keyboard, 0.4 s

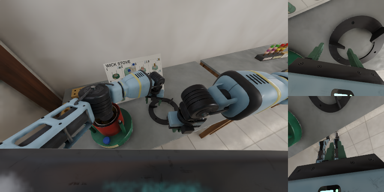R 143 416 157, -1 100 2, 100 1 5, 12. L 64 550 396, -1 100 -1, 98 0 -18, 76. Base. Camera 618, 0 77 64, 100 0 0

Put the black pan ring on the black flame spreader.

L> d1 f5 e1
